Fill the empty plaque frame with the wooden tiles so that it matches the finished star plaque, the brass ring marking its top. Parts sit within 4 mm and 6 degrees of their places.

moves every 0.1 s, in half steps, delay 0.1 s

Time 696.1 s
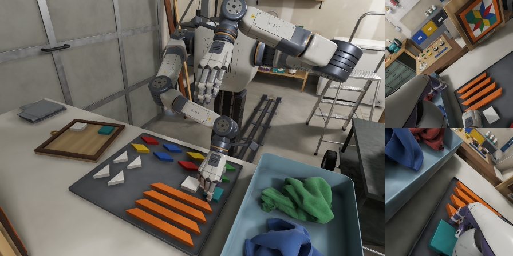C531 R524648388501600500453500412041t515508624i515585626m506544574r490541566l479539559e474590466 L514563403500600500545500589096t515512623i521394624m504394625r487393622l472396602e603541409

Rt501505500i501495500m500500499r500500499
Rt501509499i501491499m500500497r500500497l500500497
Rt501513498i501487498
R500498500m500500497r500500497
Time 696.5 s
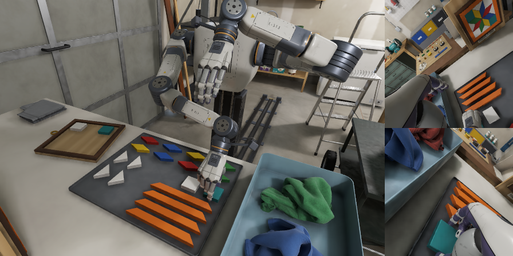C531 R524648388500600500453500412032t515514624i515579626m506544572r490541564l479540557e474590466 L514563403500600500545500589096t515512623i521394624m504394625r487393622l472396602e603541409

R500490500t500514498i501486498m500500497r500500497l501501498
R497480500m500500497l501501498
R489466504m500500497r500500497l501501498
R477456510500498500500
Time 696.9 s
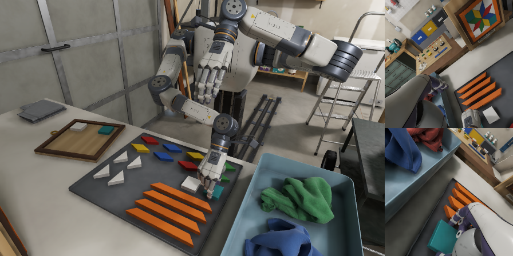C531 R524645388500600500453500412032t515514624i515579625m506544569r490541561l479540555e474589466 L514563403500600500545500589096t515512623i521394624m504394625r487393622l472396602e603541409

R452462519m500500497r500501497l500500498e441480507
R432474526500496500500
R413484534500494500500m500500497r500501497l500500498
R404490539500494500500
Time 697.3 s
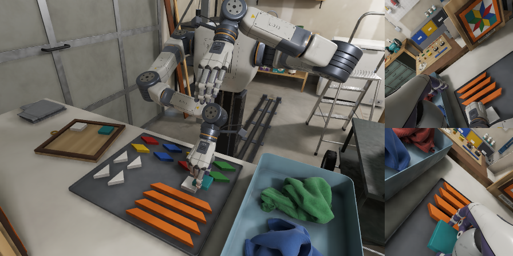C531 R512638392500600499455499411032t515514624i515579625m506544566r490541558l479541553e462586468 L514563403500600500545500589096t515512623i521394624m504394625r487393622l472396602e603541409

R397496541502496501500e404494552
R398500540502494501500t501514499m500501498r500501499l500501499e411490555
R397500539500494500500e414490562
R398500540501494498500e419490569
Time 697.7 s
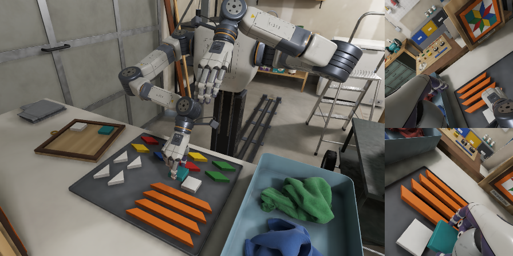C531 R491637401500600499459499409032t515515624i515579625m506544563r490542557l478541551e442585479 L514563403500600500545500589096t515512623i521394624m504394625r487393622l472396602e603541409

R400500541e425488571
R400500541500496500500e432488574
R398500540500494500500e437486578
R398500540502494501500e443484580
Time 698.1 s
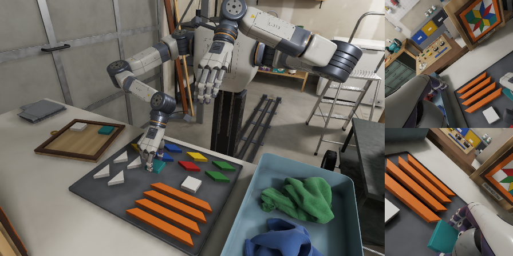C531 R469637410500600499462499407032t515515625i515579625m506545562r490542556l478542551e426582495 L514563403500600500545500589096t515512623i521394624m504394625r487393622l472396602e603541409

R398500540502494501500e450480578
R398500540501494498500e455480581
R395500540500494500500e460478581
R398500540500494500500e467480578
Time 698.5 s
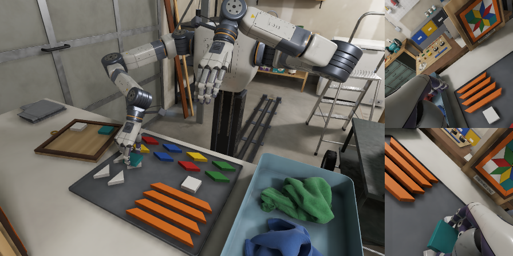C531 R447637418500600500466500406032t515515625i515579625m506545562r490542556l478542551e415578511 L514563403500600500545500589096t515512623i521394624m504394625r487393622l472396602e603541409

R398500540500496500500e472478575
R398500540500496500500e478478571
R397500541500494500500e482478565
R397500541500494500500e487480563
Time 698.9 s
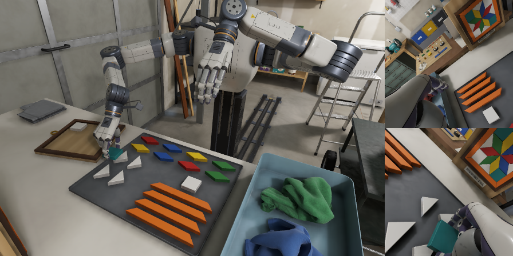C531 R426637427500600500470500405032t515515625i515579625m506545562r490542556l478542551e409574527 L514563403500600500545500589096t515512623i521394624m504394625r487393622l472396602e603541409

R398500540500496500500e491482554
R398498540500496500500e493482548
R398500540500494500500
R398500540500494500500
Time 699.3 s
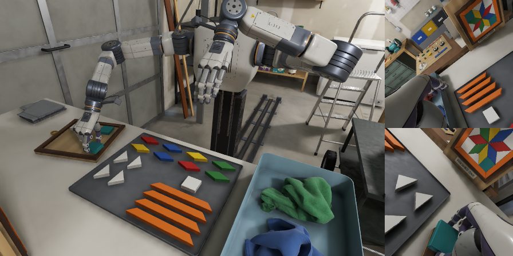C531 R404637436500600500474500403032t515515625i515579625m506545562r490542556l478542551e407570539 L514563403500600500545500589096t515512623i521394624m504394625r487393622l472396602e603541409

R398500540500494500500
R398500540
R395500540499496502500
R401504540499494502500
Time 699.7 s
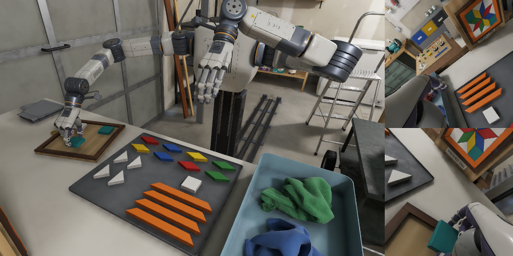C531 R382637445501600500477500403032t515515625i515579625m506545562r490542556l478542551e407569545 L514563403500600500545500589096t515512623i521394624m504394625r487393622l472396602e603541409

R408508537500494503500
R423512531502496501500
R446514521500496500500e501506486
R467512513
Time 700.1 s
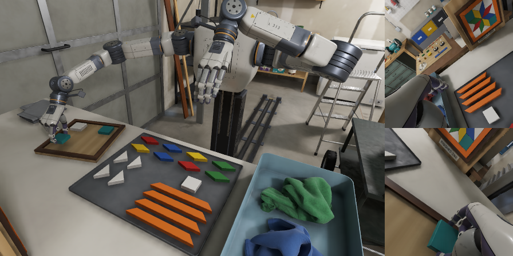C531 R364639452500600500481500402032t515515625i515579625m506545562r490542556l478542551e407571545 L514563403500600500545500589096t515512623i521394624m504394625r487393622l472396602e603541409

R485508506
R496504502
hold
hold
R500512500502500501500
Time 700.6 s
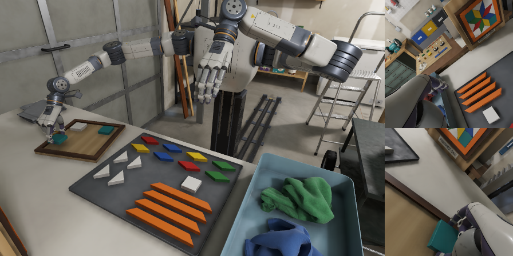C531 R361640453500600500482500402032t515515625i515579625m506545562r490542556l478542551e407571543 L514563403500600500545500589096t515512623i521394624m504394625r487393622l472396602e603541409

R500522503
R500524503
R499518502
R500512500
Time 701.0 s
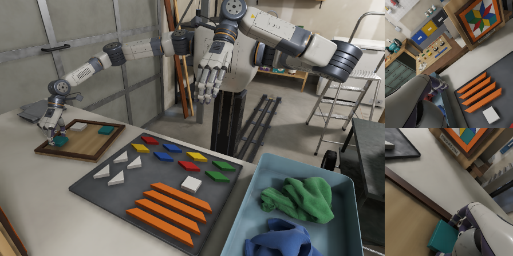C531 R361644454500600500482500402032t515515625i515579625m506545562r490542556l478542551e407573543 L514563403500600500545500589096t515512623i521394624m504394625r487393622l472396602e603541409

R500508500
R500504500
hold
hold
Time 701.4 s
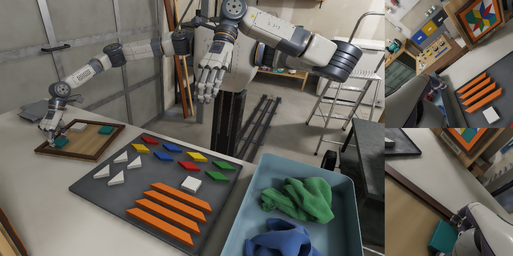C531 R361646454500600500482500402032t515515625i515579625m506545562r490542556l478542551e407574542 L514563403500600500545500589096t515512623i521394624m504394625r487393622l472396602e603541409

Rt501507499i500493499
Rt500499500i500499500
Rt500498500i500502500
Rt500496500i500504500
Rt500494500i500507500m500499503r500499502l500499501
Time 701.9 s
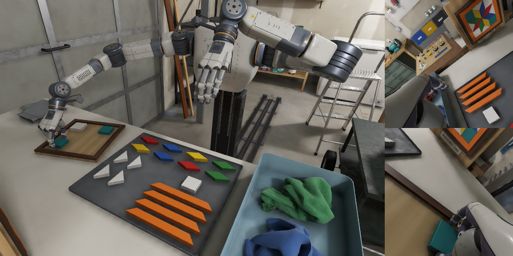C531 R361646454500600500482500402035t515513625i515580625m506545562r490542556l478542551e407574542 L514563403500600500545500589096t515512623i521394624m504394625r487393622l472396602e603541409

Rm500499507r500499504l501497503
Rt500497500i500503500m500498507l500498505
Rm500500506r500499506
R500496500i500499500m500500505l500500502
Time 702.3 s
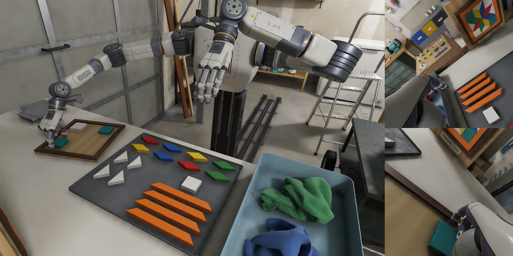C531 R361646454500600500482500402043t515507625i515587625m506543568r490541560l479539554e407574542 L514563403500600500545500589096t515512623i521394624m504394625r487393622l472396602e603541409

R500488500r500499505l501500502
R508474496500498500500m500500503r500500502
R522462492500494500500t500501500r500500502l500500502
R546460483500488500500l500500502
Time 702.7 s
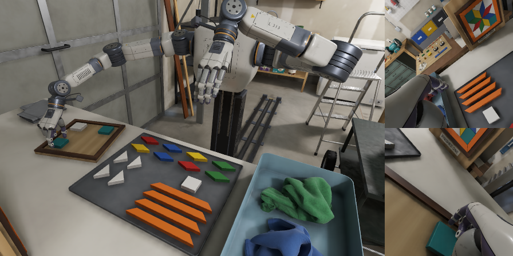C531 R362643453500600500482500402042t515507625i515586625m506543573r490540565l479539557e407573543 L514563403500600500545500589096t515512623i521394624m504394625r487393622l472396602e603541409

R576470471500480500500
R603482461501474498500l500500502
R622490453501470498500e499492492
R633494449500466500500e499494479
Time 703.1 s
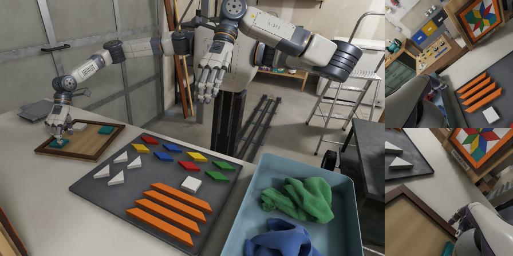C531 R377637448500600500495500400042t515508625i515586625m506543574r490540566l479539559e407570545 L514563403500600500545500589096t515512623i521394624m504394625r487393622l472396602e603541409

R635498448498466499500e501500470
R635500448500466497500
R633500449501466498500
R633500449500466500500
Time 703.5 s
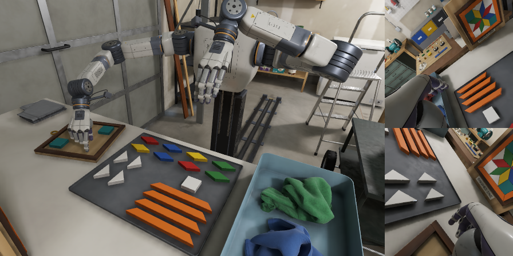C531 R405636436500600500520500402042t515508625i515586625m506543574r490540566l478539560e407570539 L514563403500600500545500589096t515512623i521394624m504394625r487393622l472396602e603541409

R637500447500466500500
R637500447500466500500e516512427
R635498448498466499500e520508422
R636500449498464499500e528512415
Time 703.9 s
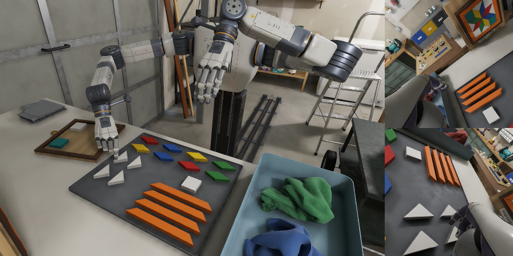C531 R434636425499600500544501410042t515508625i515586625m506543574r490540566l478539560e409573525 L514563403500600500545500589096t515512623i521394624m504394625r487393622l472396602e603541409

R636502449500464500500e537514407
R633500449500466500500e544514408
R633500449500468500500e552514406
R635500448501468498500e564514405
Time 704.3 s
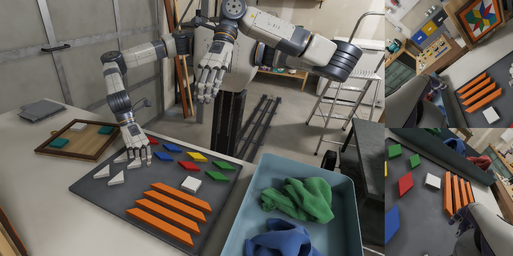C531 R463636414499600500566500425042t515508625i515586625m506543574r490540566l478539560e417576506 L514563403500600500545500589096t515512623i521394624m504394625r487393622l472396602e603541409

R637504447498466499500e575514404
R626508451498468499500e579512412
R614514457500470500500
R589518468500478500500
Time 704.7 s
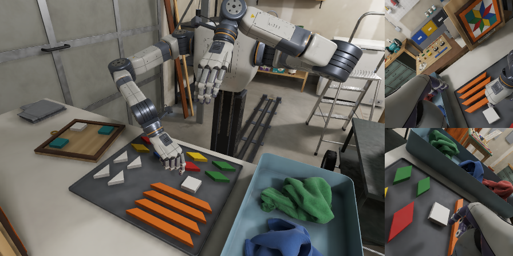C531 R491637403500600500582500443042t515508625i515586625m506543574r490540566l478539560e432579486 L514563403500600500545500589096t515512623i521394624m504394625r487393622l472396602e603541409

R562520479498486499500
R530516488497492500500
R511508496
R501502498500500500500
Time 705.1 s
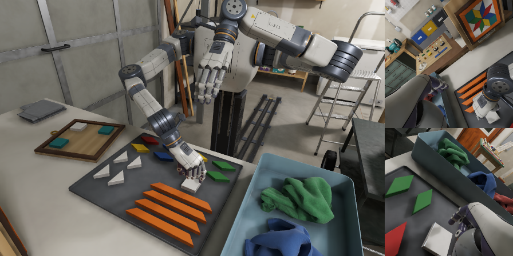C531 R505641398500600500588500453042t515508625i515586625m506543574r490540566l478539560e443582477 L514563403500600500545500589096t515512623i521394624m504394625r487393622l472396602e603541409

hold
R500500500
R500506500
R500518500
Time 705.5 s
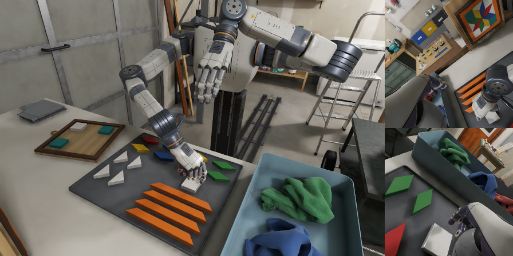C531 R505641397500600500588500453042t515508625i515586625m506543574r490540566l478539560e444582477 L514563403500600500545500589096t515512623i521394624m504394625r487393622l472396602e603541409

R500528500
R500532500
R498526499
R500514500
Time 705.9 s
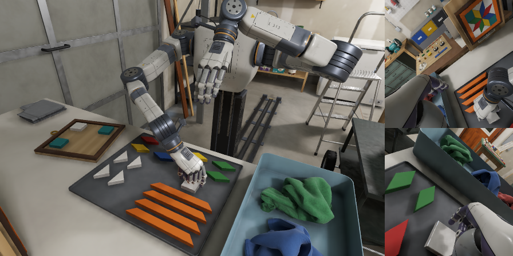C531 R505646397500600500588500453042t515508625i515586625m506543574r490540566l478539560e445585477 L514563403500600500545500589096t515512623i521394624m504394625r487393622l472396602e603541409

hold
hold
Rt500505500i500493500
Rt500511500i500489500
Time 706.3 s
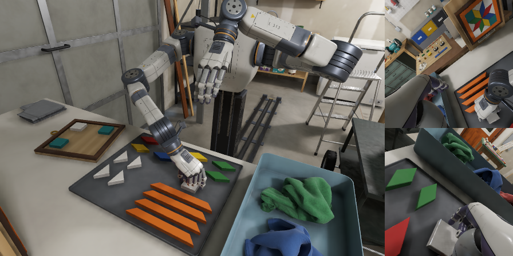C531 R505648397500600500588500453042t515508625i515586625m506543574r490540566l478539560e445586477 L514563403500600500545500589096t515512623i521394624m504394625r487393622l472396602e603541409

Ri500495500
Rt500498500
Rt501501500i501495500m500500499r500500499l501500499
Rt501506499i502488499m500500497r500500497l501500497
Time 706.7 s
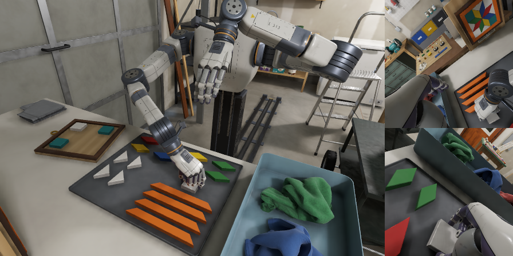C531 R505648397500600500588500453034t515513625i515581625m506543574r490540566l478539560e445586477 L514563403500600500545500589096t515512623i521394624m504394625r487393622l472396602e603541409

R500498500t501513498i502486498
R500492500i501488498m500500497r500500497l501500497
R497480500t500515498i500487498m500500497r500500497l501500497
R489466504500498500500m500500497
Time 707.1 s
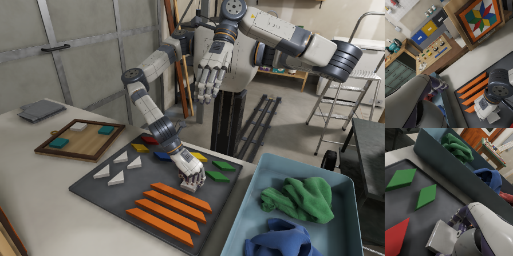C531 R505647397500600500588500453033t515513624i515577625m506543571r490540563l479539556e445586477 L514563403500600500545500589096t515512623i521394624m504394625r487393622l472396602e603541409

R477456510i501487498m500500497r500500497l500500498e473474509
R453462522500496500500m500500497r500500497l500500498e458476521
R431472530500494500500e449484536
R414484539501494498500m500500497r499501498l500501498e445496548
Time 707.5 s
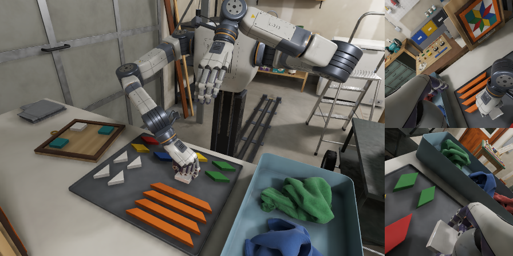C531 R498639401500600500589500455032t515513624i515577625m506543567r491540559l479539554e439581480 L514563403500600500545500589096t515512623i521394624m504394625r487393622l472396602e603541409

R403492544501492498500e444494553
R399498545500492500500
R396498546500492500500t501514499m500501498r500501499l500501499
R399500545503492500500
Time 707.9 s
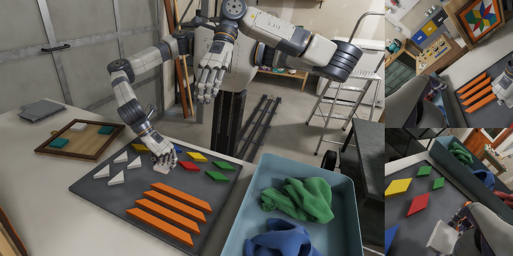C531 R477637410500600499592500460032t515513624i515577625m506543564r490541558l479540552e428580491 L514563403500600500545500589096t515512623i521394624m504394625r487393622l472396602e603541409

R397500544502492501500
R399502545502492501500m500501499r500501499l500501499e466492550
R399502545500492500500e469490549
R399500545500492500500e474492543
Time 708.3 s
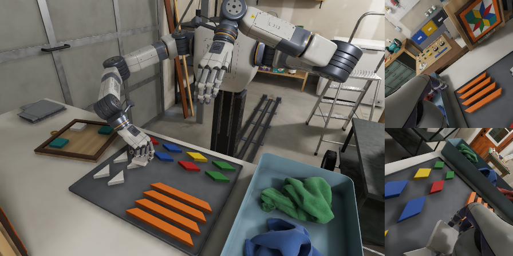C531 R456637420500600500594500466033t515513624i515577625m506545563r490542557l478542551e419580503 L514563403500600500545500589096t515512623i521394624m504394625r487393622l472396602e603541409

R399500545502492501500e479494540
R399500545502492501500e482492536
R397500544500492500500e484490533
R399500545500492500500
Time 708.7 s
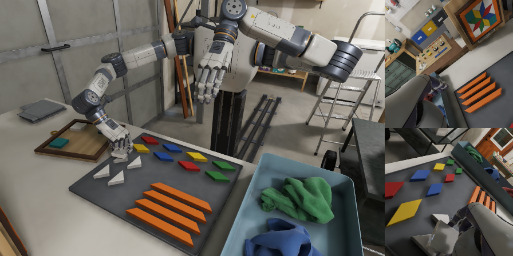C531 R434637430500600500596500471033t515513624i515577625m506545562r490542556l478542551e414578512 L514563403500600500545500589096t515512623i521394624m504394625r487393622l472396602e603541409

R399500545502492501500
R399502545502492501500
R397504544502492501500
R407508542502492501500
